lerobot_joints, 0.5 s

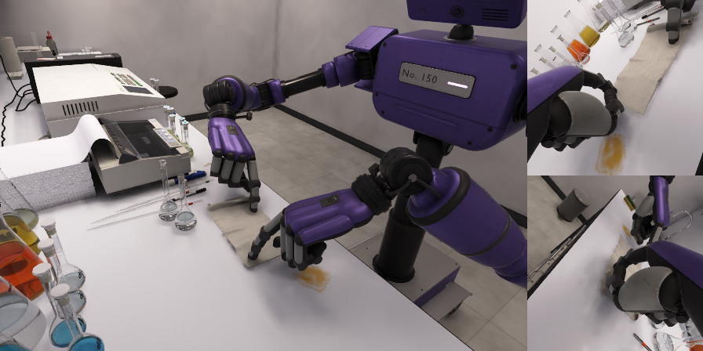R joints 66 38 -52 92 89 -66 -52, 842 -179 9, 29 12 -95, 3 99 14, 0, tips 57 136 166, 50 192 212, 10 70 112, -17 66 103, -38 66 95. L joints 53 28 -37 105 41 -80 10, 854 181 4, 17 0 -99, -82 56 -14, 0, tips 57 -137 166, 51 -193 212, 9 -71 112, -17 -66 103, -38 -65 95. Torso joints 397. Camera 1256 593 583, -50 -71 -50, -83 56 4
{"right_j1.pos": 65.9, "right_j2.pos": 38.1, "right_j3.pos": -52.3, "right_j4.pos": 91.5, "right_j5.pos": 89.2, "right_j6.pos": -65.6, "right_j7.pos": -51.8, "right_grip.pos": 0, "right_thumb_x.pos": 57.3, "right_thumb_y.pos": 136.2, "right_thumb_z.pos": 165.6, "right_index_x.pos": 50.1, "right_index_y.pos": 192.2, "right_index_z.pos": 212.4, "right_middle_x.pos": 9.6, "right_middle_y.pos": 70.4, "right_middle_z.pos": 112.0, "right_ring_x.pos": -17.4, "right_ring_y.pos": 65.7, "right_ring_z.pos": 102.8, "right_little_x.pos": -38.3, "right_little_y.pos": 65.9, "right_little_z.pos": 95.5, "left_j1.pos": 52.6, "left_j2.pos": 27.8, "left_j3.pos": -37.0, "left_j4.pos": 104.8, "left_j5.pos": 41.1, "left_j6.pos": -79.5, "left_j7.pos": 10.1, "left_grip.pos": 0, "left_thumb_x.pos": 56.9, "left_thumb_y.pos": -136.6, "left_thumb_z.pos": 165.5, "left_index_x.pos": 50.8, "left_index_y.pos": -192.7, "left_index_z.pos": 212.1, "left_middle_x.pos": 9.1, "left_middle_y.pos": -70.7, "left_middle_z.pos": 111.7, "left_ring_x.pos": -16.8, "left_ring_y.pos": -66.1, "left_ring_z.pos": 103.2, "left_little_x.pos": -38.1, "left_little_y.pos": -65.3, "left_little_z.pos": 95.4, "t1.pos": 397.3}

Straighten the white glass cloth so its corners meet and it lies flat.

{"right_j1.pos": 63.6, "right_j2.pos": 41.1, "right_j3.pos": -52.8, "right_j4.pos": 100.9, "right_j5.pos": 82.3, "right_j6.pos": -62.3, "right_j7.pos": -36.6, "right_grip.pos": 0, "right_thumb_x.pos": 57.4, "right_thumb_y.pos": 136.9, "right_thumb_z.pos": 165.2, "right_index_x.pos": 49.8, "right_index_y.pos": 192.3, "right_index_z.pos": 211.7, "right_middle_x.pos": 9.7, "right_middle_y.pos": 70.1, "right_middle_z.pos": 111.4, "right_ring_x.pos": -17.6, "right_ring_y.pos": 65.8, "right_ring_z.pos": 103.3, "right_little_x.pos": -38.6, "right_little_y.pos": 65.8, "right_little_z.pos": 95.2, "left_j1.pos": 55.5, "left_j2.pos": 27.0, "left_j3.pos": -37.7, "left_j4.pos": 98.1, "left_j5.pos": 47.7, "left_j6.pos": -76.1, "left_j7.pos": -1.2, "left_grip.pos": 0, "left_thumb_x.pos": 57.7, "left_thumb_y.pos": -136.9, "left_thumb_z.pos": 166.0, "left_index_x.pos": 51.0, "left_index_y.pos": -191.0, "left_index_z.pos": 212.8, "left_middle_x.pos": 9.1, "left_middle_y.pos": -70.7, "left_middle_z.pos": 111.6, "left_ring_x.pos": -16.9, "left_ring_y.pos": -66.2, "left_ring_z.pos": 102.8, "left_little_x.pos": -38.0, "left_little_y.pos": -65.2, "left_little_z.pos": 96.2, "t1.pos": 397.1}
